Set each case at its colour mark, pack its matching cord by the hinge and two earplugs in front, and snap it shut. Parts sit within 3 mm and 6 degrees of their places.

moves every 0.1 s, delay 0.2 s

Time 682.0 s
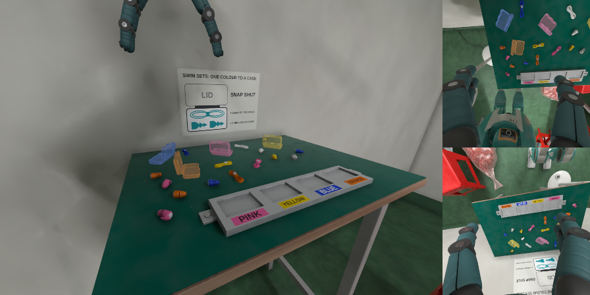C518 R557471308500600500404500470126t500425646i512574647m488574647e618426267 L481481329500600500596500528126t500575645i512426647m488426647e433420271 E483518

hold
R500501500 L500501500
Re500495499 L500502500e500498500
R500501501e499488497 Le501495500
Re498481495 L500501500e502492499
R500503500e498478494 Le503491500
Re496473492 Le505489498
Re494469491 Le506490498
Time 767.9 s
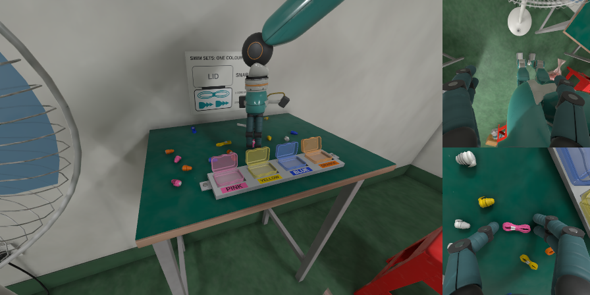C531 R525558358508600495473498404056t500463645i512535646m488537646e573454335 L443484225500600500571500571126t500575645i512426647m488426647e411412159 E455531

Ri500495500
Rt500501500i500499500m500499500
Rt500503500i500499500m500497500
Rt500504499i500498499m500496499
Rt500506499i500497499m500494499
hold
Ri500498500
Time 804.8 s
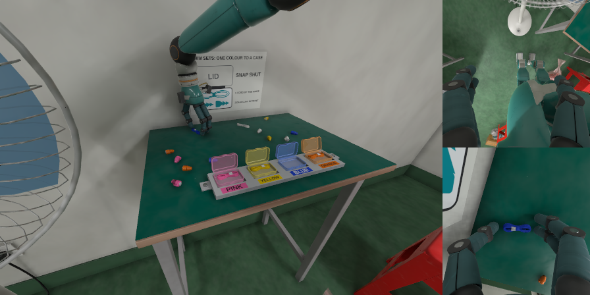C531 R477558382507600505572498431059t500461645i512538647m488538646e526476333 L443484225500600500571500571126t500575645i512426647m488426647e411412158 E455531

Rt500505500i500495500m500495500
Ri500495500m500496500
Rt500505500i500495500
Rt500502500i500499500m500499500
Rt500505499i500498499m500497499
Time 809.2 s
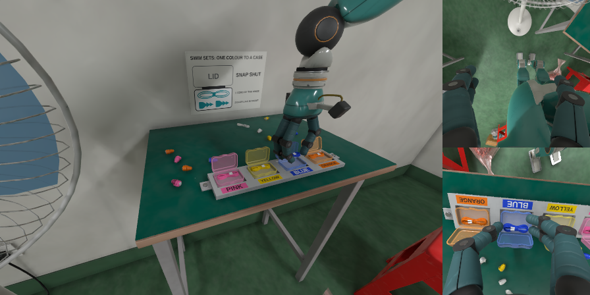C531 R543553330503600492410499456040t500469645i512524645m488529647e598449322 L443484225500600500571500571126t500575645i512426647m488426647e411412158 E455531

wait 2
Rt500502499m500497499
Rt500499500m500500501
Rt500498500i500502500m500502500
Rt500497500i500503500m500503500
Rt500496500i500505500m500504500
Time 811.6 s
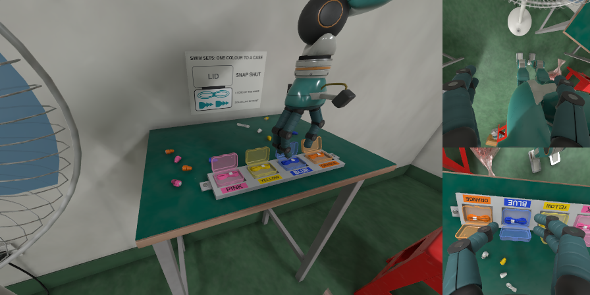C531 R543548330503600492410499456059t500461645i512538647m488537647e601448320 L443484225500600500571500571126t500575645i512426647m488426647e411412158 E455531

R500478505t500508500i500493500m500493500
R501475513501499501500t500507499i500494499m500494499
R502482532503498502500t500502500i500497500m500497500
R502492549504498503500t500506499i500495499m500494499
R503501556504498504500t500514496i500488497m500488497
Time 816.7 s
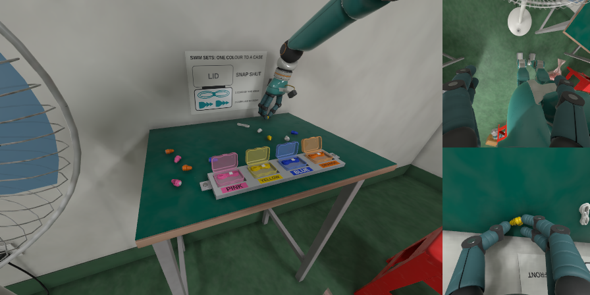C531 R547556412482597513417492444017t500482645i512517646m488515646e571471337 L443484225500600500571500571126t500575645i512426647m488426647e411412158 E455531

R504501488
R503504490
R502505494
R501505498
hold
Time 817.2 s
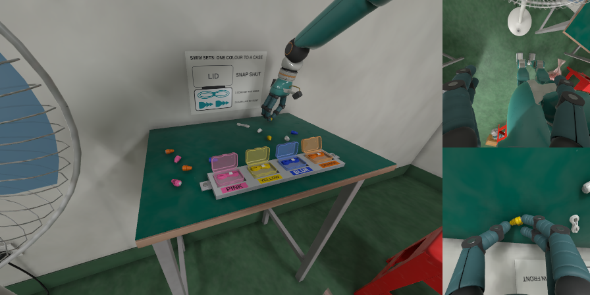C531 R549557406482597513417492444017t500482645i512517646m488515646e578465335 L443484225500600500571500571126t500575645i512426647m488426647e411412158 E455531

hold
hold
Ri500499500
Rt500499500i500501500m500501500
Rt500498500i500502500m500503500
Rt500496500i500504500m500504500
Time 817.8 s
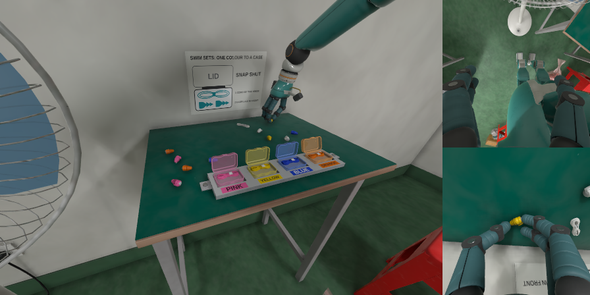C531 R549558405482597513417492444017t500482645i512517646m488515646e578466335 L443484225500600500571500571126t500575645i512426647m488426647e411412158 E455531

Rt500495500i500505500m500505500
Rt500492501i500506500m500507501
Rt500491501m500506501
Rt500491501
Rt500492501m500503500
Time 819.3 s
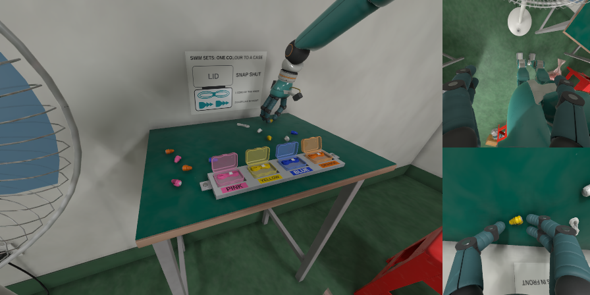C531 R549557405482597513417492444036t500472646i512525646m488525647e578466335 L443484225500600500571500571126t500575645i512426647m488426647e411412159 E455531

R500488501t500502500
R499482500t500504499e503488498
R499479500e503486498
R500487500
R501496500
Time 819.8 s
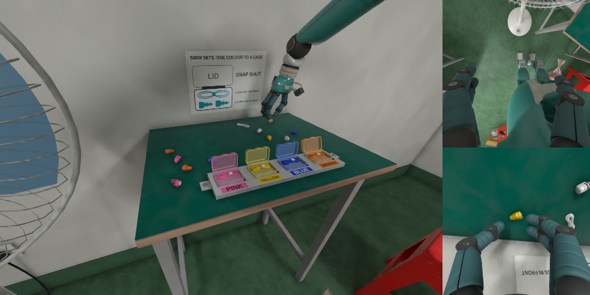C531 R549552405482597513417492444036t500472646i512525646m488525647e579462334 L443484225500600500571500571126t500575645i512426647m488426647e411412158 E455531

hold
hold
hold
Rt500493502i500507502m500507502
Rt500480504i500522504m500522504
Rt500466503i500539502m500538502
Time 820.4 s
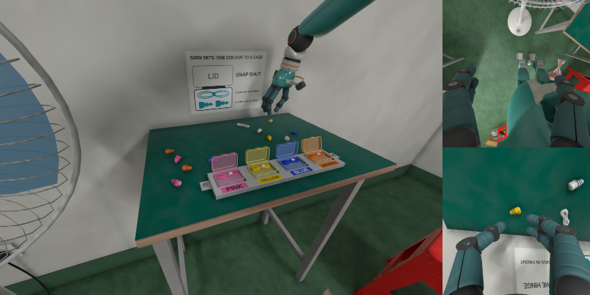C531 R549549405482597512417491444035t500473646i512525647m488525647e580460334 L443484225500600500571500571126t500575645i512426647m488426647e411412158 E455531

Rt500462499i500539498m500539498
hold
Rt500484496i500514496m500514496
Rt500491497i500506498m500506498
hold
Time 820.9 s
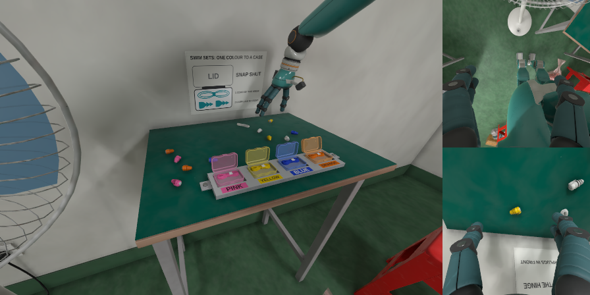C531 R549549405482597512417492444119t500432648i512568648m488568648e580460334 L443484225500600500571500571126t500575645i512426647m488426647e411412158 E455531

Rt500503499i500496500m500496500
R500498500t500513500i500488500m500488500
R499496500i500488500m500488500
R500495500t500510500i500489500m500489500
R500495500t500507500i500489500m500489500
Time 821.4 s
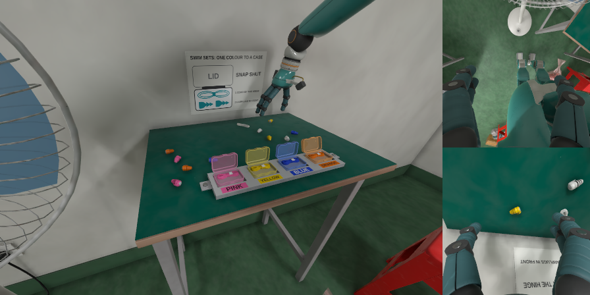C531 R549548405482598512417492444114t500433646i512564647m488565647e580460334 L443484225500600500571500571126t500575645i512426647m488426647e411412158 E455531

R500496500500501500500t500506500i500489500m500489500
R499498500499503500500t500506500i500489500m500489500
R500500500499505499500t500507499i500489496m500489496
R500501500499506499500t500508499i500488492m500489492
R499501500498508499500t500508500i500487486m500487486
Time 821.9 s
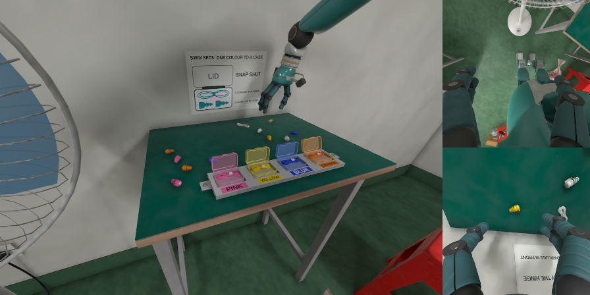C531 R549547405482598512416491447087t500444646i512548647m488548647e580459333 L443484225500600500571500571126t500575645i512426647m488426647e411412158 E455531

R499502499498509498500t500509497i500488487m500488487
R500502499498510498500t500509494i500489492m500489492
R500502500498511498500t500509490i500490497m500490497
R500502500497513498500t500513486i500489499m500489499
R499503499497514498500t500511490i500495500m500495500
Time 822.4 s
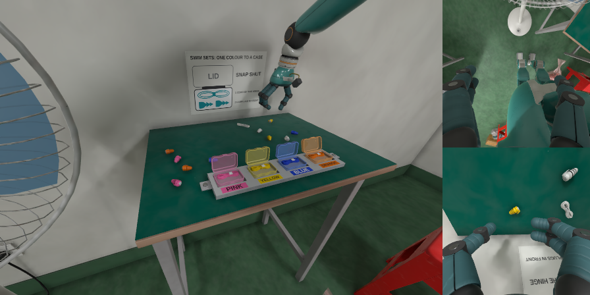C531 R549547405486598511409492460056t500457643i512530631m488530631e579459334 L443484225500600500571500571126t500575645i512426647m488426647e411412158 E455531

R499503499497514498500t500508494i500495500m500495500
R500503500496514499500t500505499m500497500
R500504500496514499500t500505500e488503503
R500504500496515499500t500506500
R499503500496514499500t500504499
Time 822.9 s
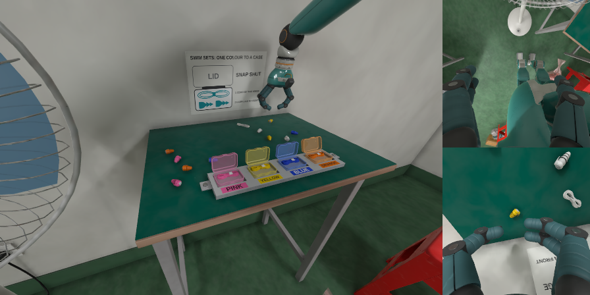C531 R549549405492599508402493484031t500472629i512520631m488520631e575461335 L443484225500600500571500571126t500575645i512426647m488426647e411412158 E455531

R500504499496514499500t500505498i500497498m500497498
R500503499497514499500t500501500i500499500m500499500
R501503499497514500500t500503499i500497499m500497499
R500504499496515500500t500502501i500501501m500501501
R500504500496515500500
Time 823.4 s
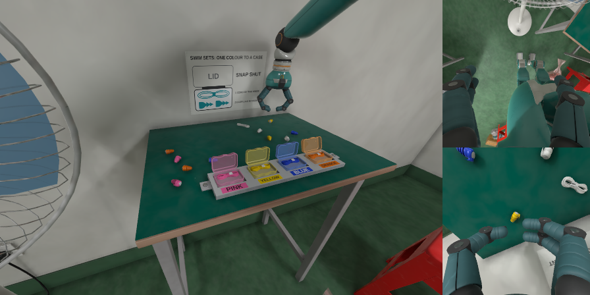C531 R549551404495600502401495514022t500479629i512517630m488517630e570463337 L443484225500600500571500571126t500575645i512426647m488426647e411412158 E455531

R500503500496514501500
R500504499496514501500
R500504499496514501500
R500504499496513501500
R500503500497512501500
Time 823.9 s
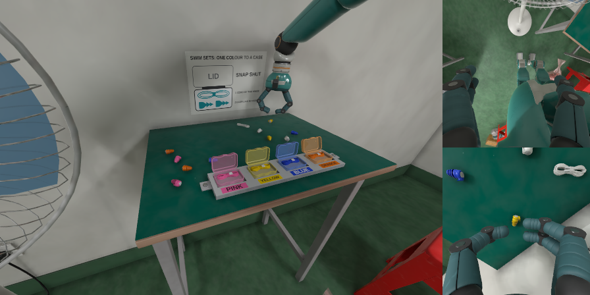C531 R549553404493600496409496540020t500481629i512518631m488518631e566468338 L443484225500600500571500571126t500575645i512426647m488426647e411412158 E455531

R500503500498511501500
R500502500498509501500
R501502500498508500500
R500503499498507500500
R500502500499505501500
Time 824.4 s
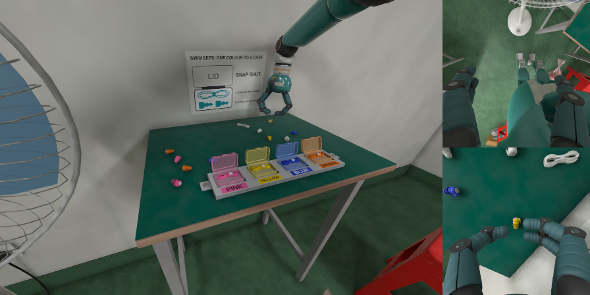C531 R549554404490599492419497558020t500481629i512518631m488518631e563473338 L443484225500600500571500571126t500575645i512426647m488426647e411412158 E455531

R500501500500503501500
hold
hold
hold
R500510500499499500500
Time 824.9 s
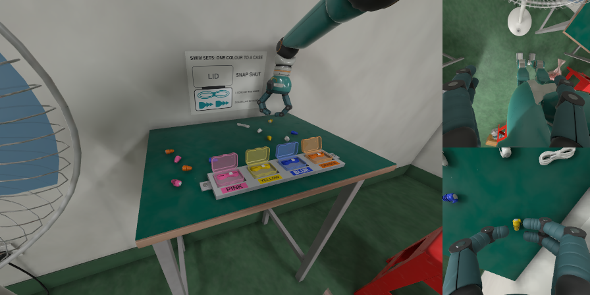C531 R549555404489599491423497564020t500481629i512518631m488518631e562475338 L443484225500600500571500571126t500575645i512426647m488426647e411412158 E455531

R500519501
R499520500499499499500e478537495
R499513499e480529494
R501507498500500500500e487518496
R500502499e494507498
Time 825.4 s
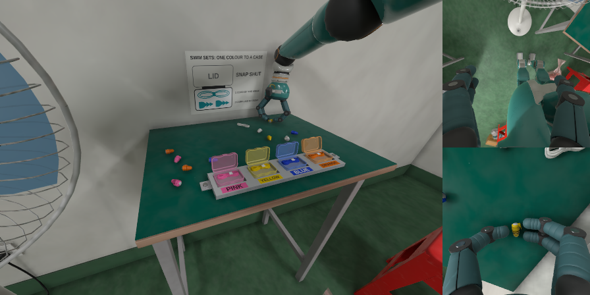C531 R549561404489599490422498563020t500481629i512518631m488518631e556486337 L443484225500600500571500571126t500575645i512426647m488426647e411412158 E455531

Rm500501501e499501499
hold
Rm500501501
Rt500504500i500496500m500497501
R500499500t500505500i500495500m500496501e506493502
R500496501i500495500e511487503
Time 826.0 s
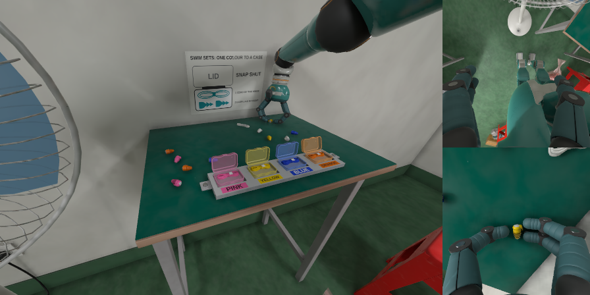C531 R549562404489599491422497562020t500481629i512518631m488518630e553490336 L443484225500600500571500571126t500575645i512426647m488426647e411412158 E455531

Rt500503500i500495500m500496501e509489503
Rt500503500i500495500m500495500
R499499500t500503500i500495500m500495500
Rt500503500i500495500m500495500
Rt500501500i500495500m500495500
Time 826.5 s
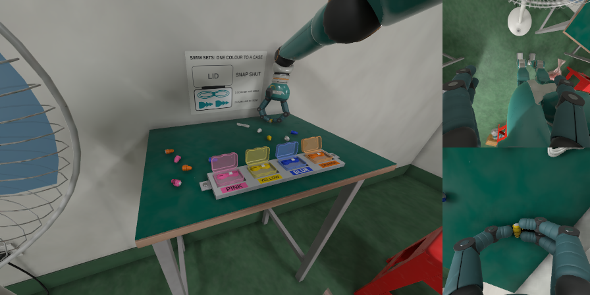C531 R549561404490599490422498562009t500486629i512511631m488513631e556487336 L443484225500600500571500571126t500575645i512426647m488426647e411412158 E455531

Rt500500499i500499499m500499499
Rt500501498m500499498
Rt500504498i500499499m500497498
R500498500t500503499m500497499
R500496500
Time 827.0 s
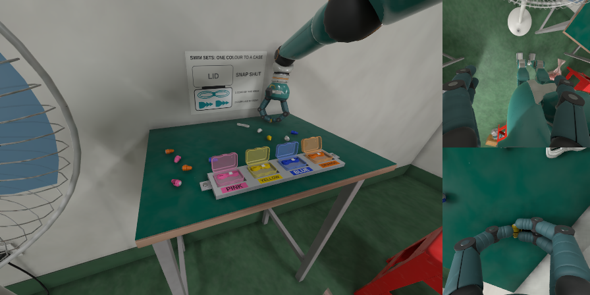C531 R549561404489599490422498562005t500487629i512507631m488510631e556486337 L443484225500600500571500571126t500575645i512426647m488426647e411412158 E455531

R500493501
R501492501
R500495500500499500500m500497498
hold
hold
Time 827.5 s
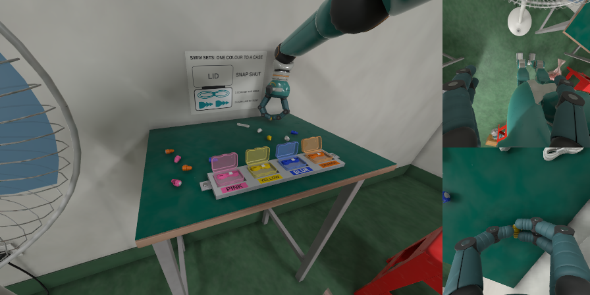C531 R549558404489599490422498562003t500488629i512507630m488510631e558483337 L443484225500600500571500571126t500575645i512426647m488426647e411412158 E455531

hold
R500495500
R499489500
R498486495500501500500
R497486489501502500500
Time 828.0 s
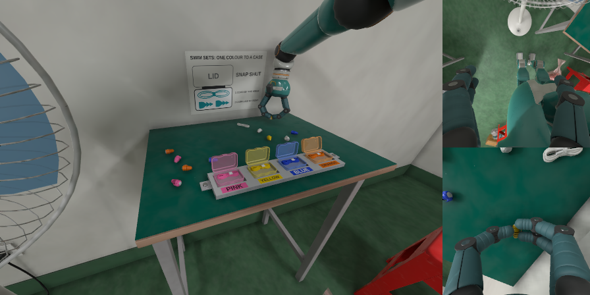C531 R549558404490599490421498562003t500488629i512506630m488510631e559481337 L443484225500600500571500571126t500575645i512426647m488426647e411412158 E455531

R497486484501503500500i500500501
R494488476501504500500
R491490470501504500500
R490490465501505500500
R488491457500506500500
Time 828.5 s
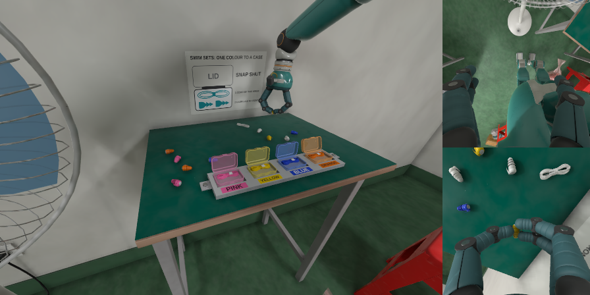C531 R547550397490599492424497565003t500488629i512507631m488510631e573464336 L443484225500600500571500571126t500575645i512426647m488426647e411412158 E455531

R485492448501507499500
R484493442501508499500
R483493439501509500500
R483493438501510500500
R482492438501510499500
